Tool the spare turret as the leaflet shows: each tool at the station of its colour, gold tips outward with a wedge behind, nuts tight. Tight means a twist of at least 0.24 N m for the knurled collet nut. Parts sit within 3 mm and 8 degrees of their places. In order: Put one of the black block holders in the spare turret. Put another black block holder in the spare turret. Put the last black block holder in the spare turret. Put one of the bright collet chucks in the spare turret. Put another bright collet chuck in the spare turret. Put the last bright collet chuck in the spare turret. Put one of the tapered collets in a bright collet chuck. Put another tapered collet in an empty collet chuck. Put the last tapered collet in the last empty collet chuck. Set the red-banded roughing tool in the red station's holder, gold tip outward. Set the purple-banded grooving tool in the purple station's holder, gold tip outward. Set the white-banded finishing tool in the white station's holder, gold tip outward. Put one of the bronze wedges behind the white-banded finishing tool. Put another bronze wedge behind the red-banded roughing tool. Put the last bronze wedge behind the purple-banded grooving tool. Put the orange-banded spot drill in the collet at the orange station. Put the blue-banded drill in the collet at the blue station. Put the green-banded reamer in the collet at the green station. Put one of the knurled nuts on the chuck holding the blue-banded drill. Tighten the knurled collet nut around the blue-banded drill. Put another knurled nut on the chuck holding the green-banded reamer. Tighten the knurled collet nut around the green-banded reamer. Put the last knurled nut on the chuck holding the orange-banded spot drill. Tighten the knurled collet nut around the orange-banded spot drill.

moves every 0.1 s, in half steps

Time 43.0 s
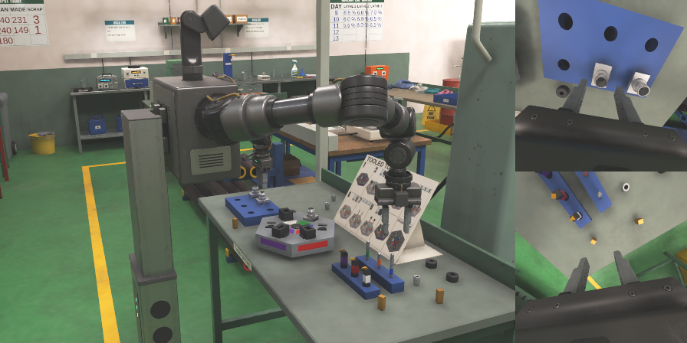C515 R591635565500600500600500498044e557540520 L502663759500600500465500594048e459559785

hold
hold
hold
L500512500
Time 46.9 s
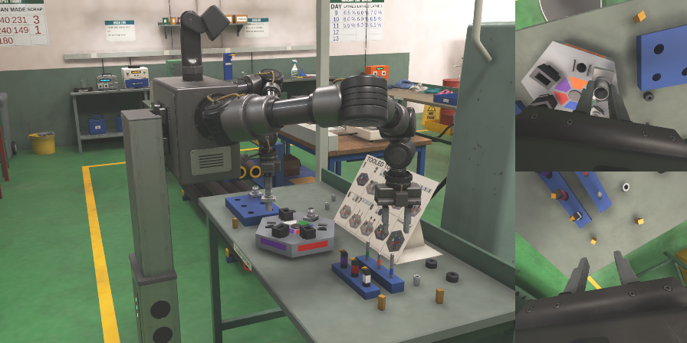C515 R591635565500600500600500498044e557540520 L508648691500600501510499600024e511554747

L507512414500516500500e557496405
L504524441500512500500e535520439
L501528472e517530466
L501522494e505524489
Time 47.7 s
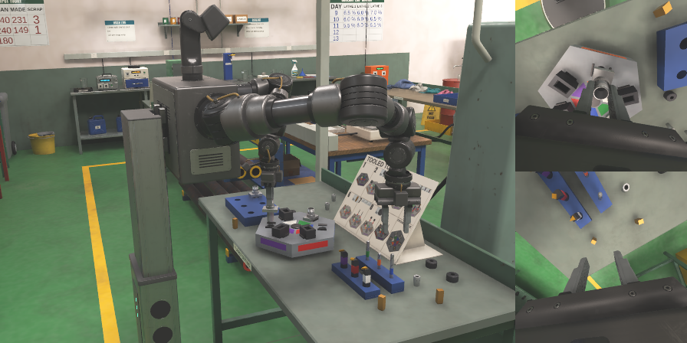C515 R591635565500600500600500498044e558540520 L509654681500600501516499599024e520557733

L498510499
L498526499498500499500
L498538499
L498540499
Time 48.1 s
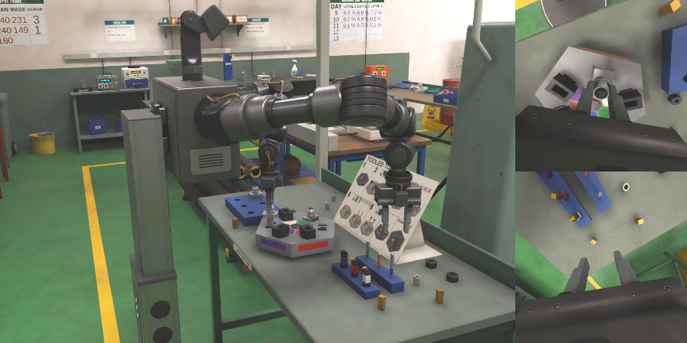C515 R591635565500600500600500498044e557540520 L509660681500600500516500599024e520562733

L498540499
L498540499
L498536499
L500528500
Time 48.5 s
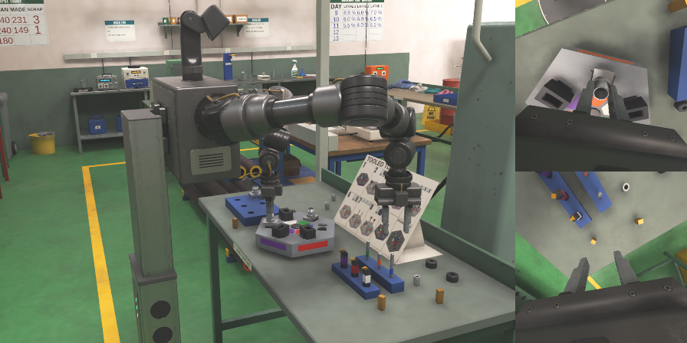C515 R591635565500600500600500498044e557540520 L509667681500600500516500599024e519569733

L500516500
hold
L498500499
hold
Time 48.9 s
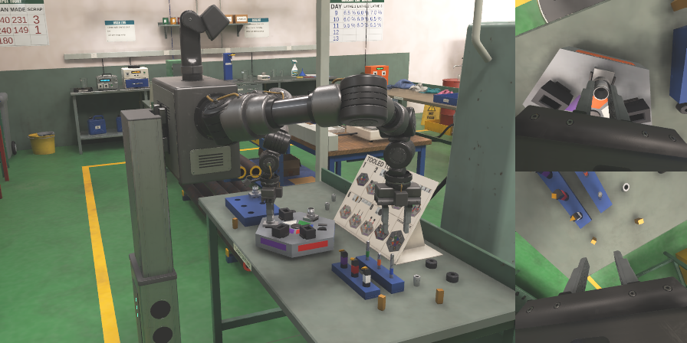C515 R591635565500600500600500498044e557540520 L509669681500600500516500599024e519571734

hold
L498502499500500500524
hold
hold
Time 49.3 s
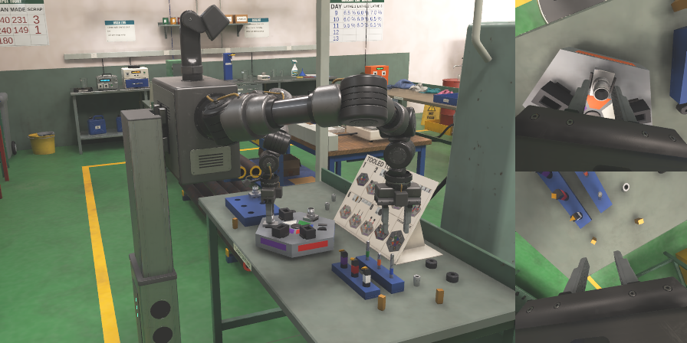C515 R591635565500600500600500498044e558540520 L509669681500600500516500599046e519571733

hold
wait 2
L500486500
L499464502
L498446519500498500500
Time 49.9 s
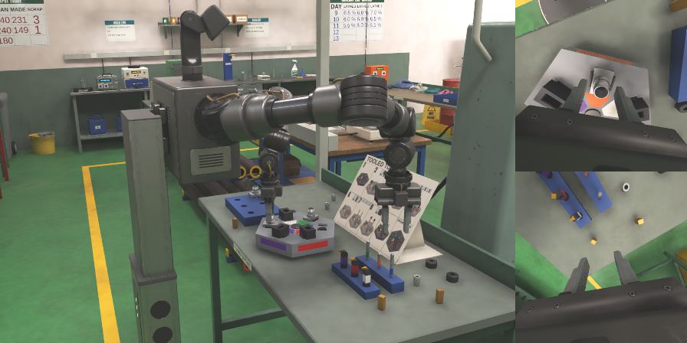C515 R591635565500600500600500498044e557540520 L509666681500600500516500599048e519569733

L494442550500494500500e480436550
L487452584500488500500
L481470608500484500500
L479490619499482502500
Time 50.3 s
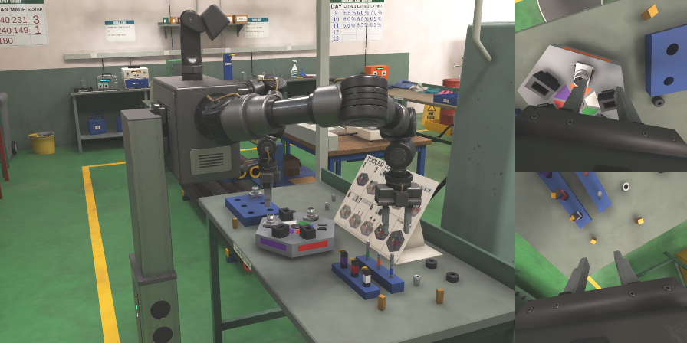C515 R591635564500600500600500498044e558540520 L507657694500600500510500600048e512559747

L481498623499482502500
L481498623500480500500
L481498623500480500500
L481498623500480500500e382486586
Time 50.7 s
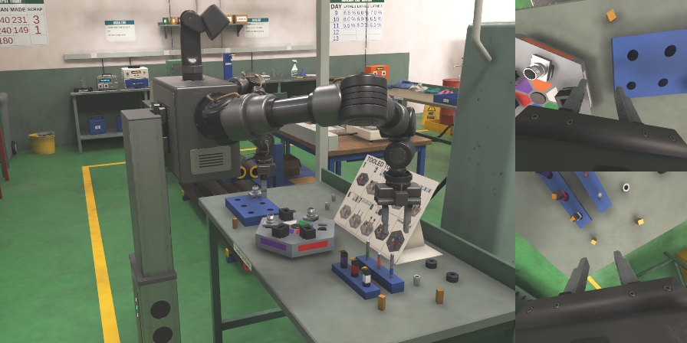C515 R591635565500600500600500498044e558540520 L504657718500600500497500600048e491558769

L481498623500482500500
L482498621500482500500
L482498621502482501500
L482500621502482501500e390508542
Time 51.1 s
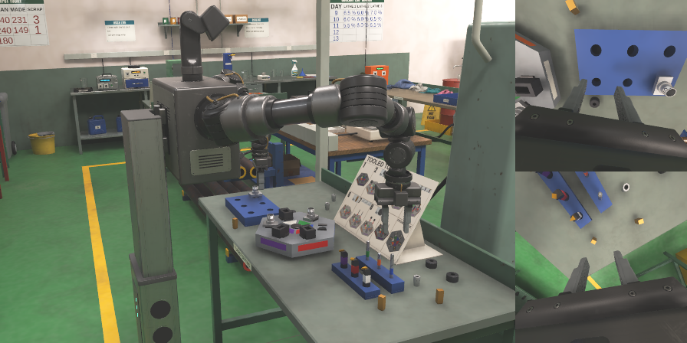C515 R591635565500600500600500498044e557540520 L500656742500600499484501599048e467556782

L482498621502482501500e393510534
L480500622501482498500e405508522
L482500621501480498500
L484506611500482500500
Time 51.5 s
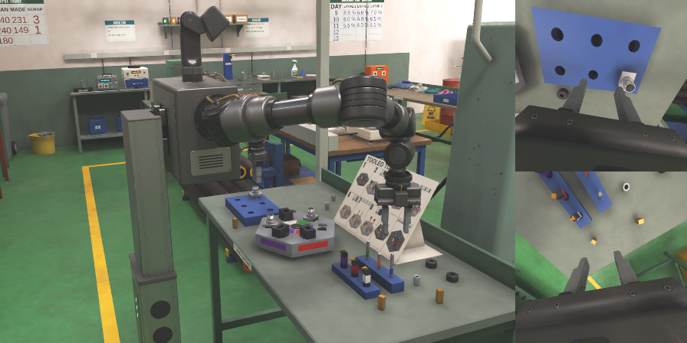C515 R591635565500600500600500498044e557541520 L496656765500600499472501596048e448557787

L485518594502486501500
L489530565502490501500
L496534533
L500526511
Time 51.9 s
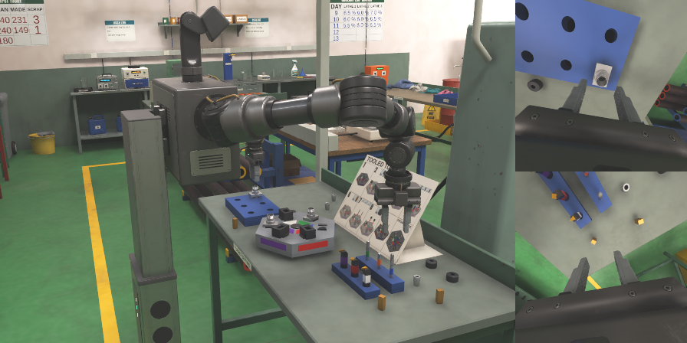C515 R591635565500600500600500498044e557541520 L494661779500600499465500594048e443559788

hold
hold
hold
L500500500
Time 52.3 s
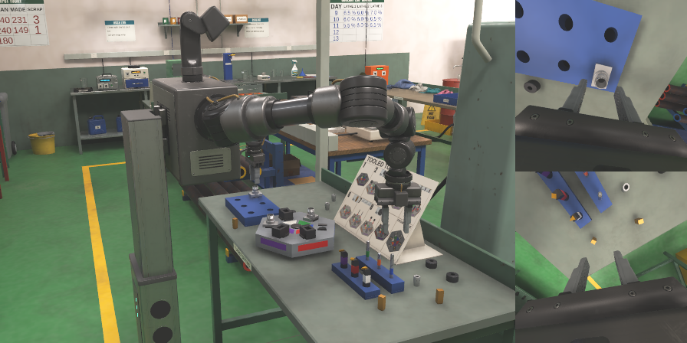C515 R591635565500600500600500498044e557541520 L494663779500600500465500594048e444560788

L500502500
L502514501
L504526502
L502536501
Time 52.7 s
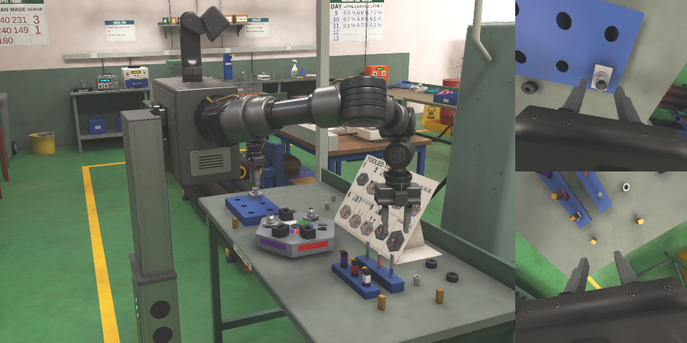C515 R591635565500600500600500498044e557541520 L495666780500600500465500594048e445561788

L502536501
L500532500
L500526500
hold
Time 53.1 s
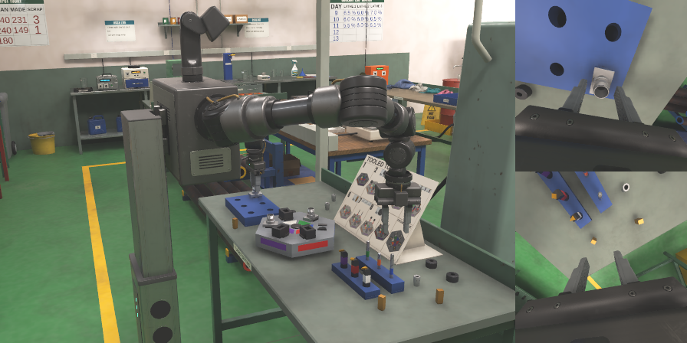C515 R591635565500600500600500498044e557541520 L495672780500600500465500594048e447565787

hold
L500500500
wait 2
L500500500500500500460
L500500500500500500460
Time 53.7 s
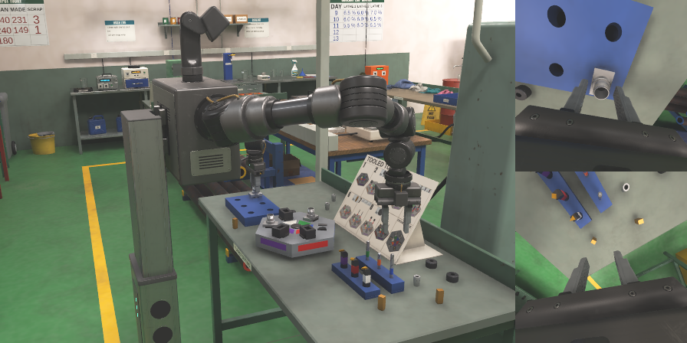C515 R591635565500600500600500498044e557541520 L495672780500600500465500594038e447565787

L498500499500500500460
L498500499500500500469
hold
hold
L500490500e500490500
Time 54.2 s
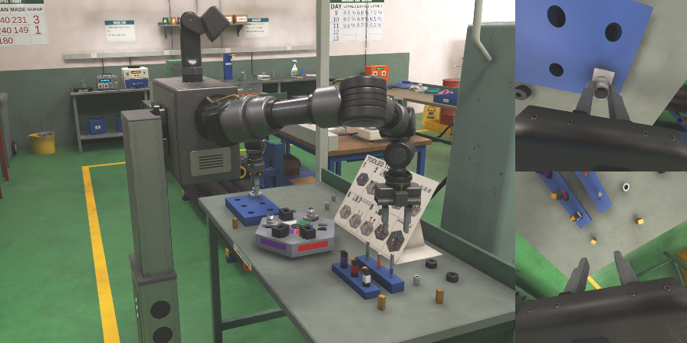C515 R591635565500600500600500498044e557541520 L495672780500600500465500594024e447565787

L500472500e493480501
L500450500e488474503
L499440497e479474504
L505430489e484470502
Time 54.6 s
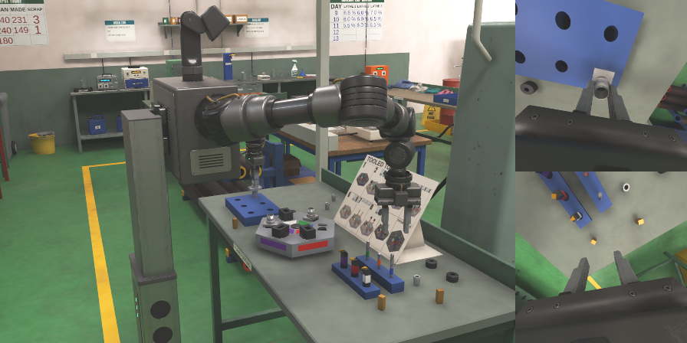C515 R591635565500600500600500498044e557540520 L495665780500600500465500594024e445561788

L515426476500504500500e497464501
L529432454500508500500
L544450425500510500500
L554468406500512500500
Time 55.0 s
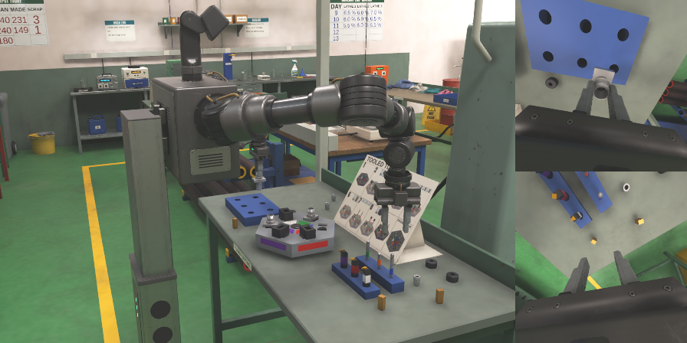C515 R591635565500600500600500498044e557540520 L501652769500600500469500595024e448555787

L561478396500514500500
L558484397500514500500
L558484397498514499500e598488466
L556484396498516499500e601484459
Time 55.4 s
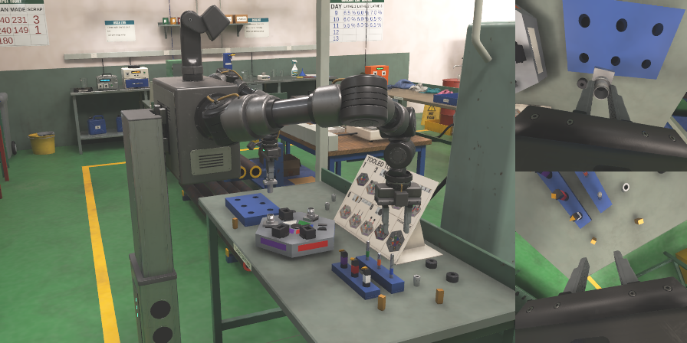C515 R591635565500600500600500498044e557540520 L511650752500600500478500597024e466554783

L558484397500516500500
L559484395500514500500
L559484395500514500500
L559484395498514499500
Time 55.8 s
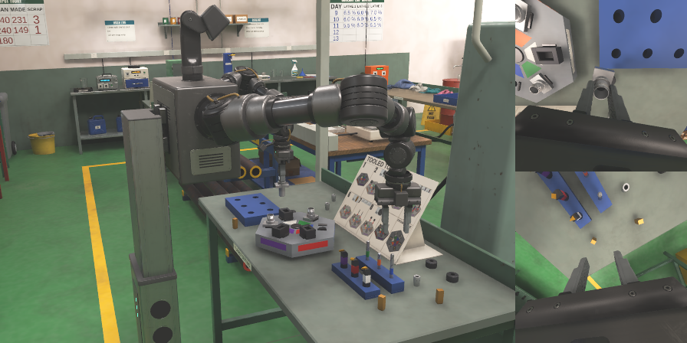C515 R591635565500600500600500498044e558540520 L522647732500600500487500599024e486552772

L558484397498514499500e588490429
L555484398500514500500e586488422
L557484398500516500500e582488416
L557484398500516500500e574488415
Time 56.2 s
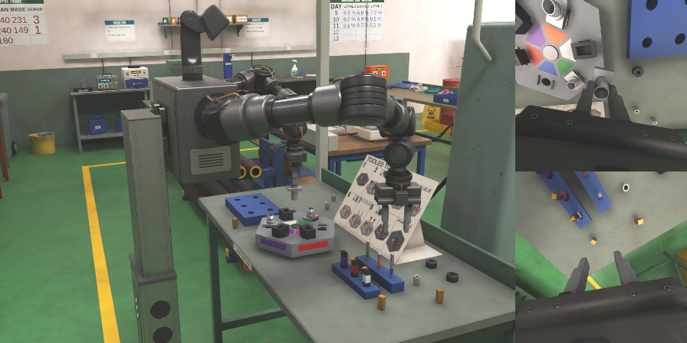C515 R591635565500600500600500498044e557540520 L535645709500600500499500600024e503550757

L558486397499514497500
L559484395499514497500
L556486396500514500500
L555494399500514500500
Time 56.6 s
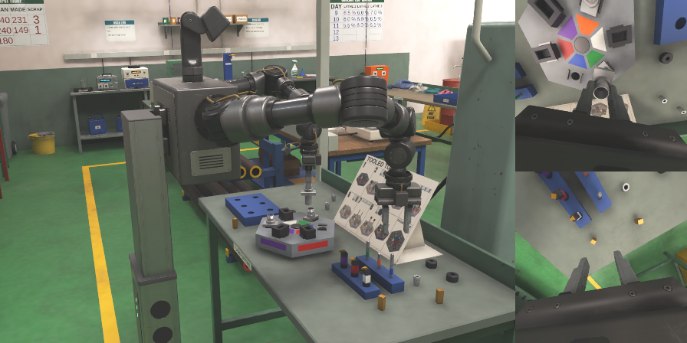C515 R591635565500600500600500498044e557541520 L546643689500600500508500600024e516549739

L557508400500514500500
L548528414499512497500
L534546436498508499500
L520552465501504498500
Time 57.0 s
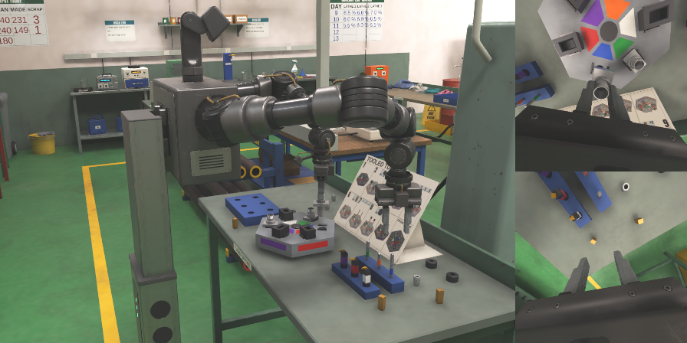C515 R591635564500600500600500498044e557541520 L555649674500600499516501599024e524554722

L507544488500502500500
L500528500
L498510504
hold
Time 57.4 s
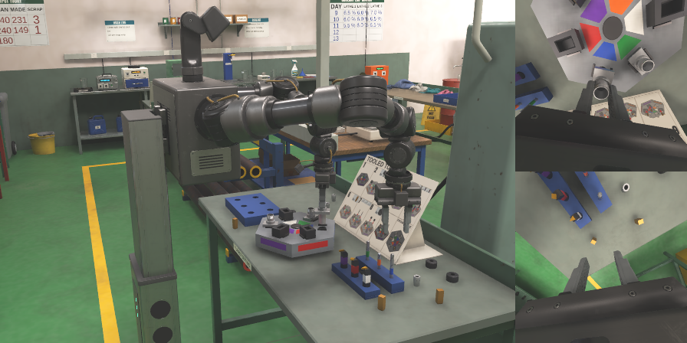C515 R591635565500600500600500498044e557541520 L556654673500600499516501599024e525559719

hold
hold
hold
L500510500
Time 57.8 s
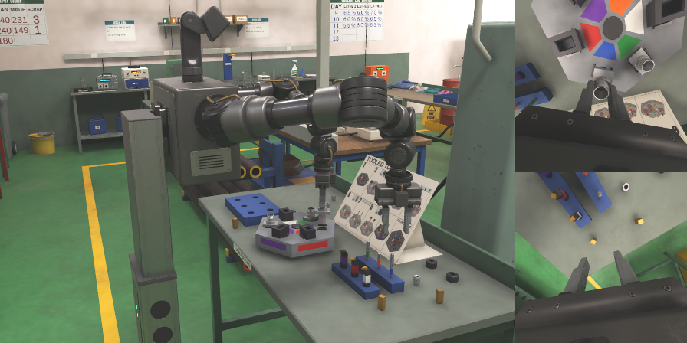C515 R591635564500600500600500498044e557541520 L556654673500600499516501599024e525559719

L500524500
L500536500502502501500
L500538500
L500540500
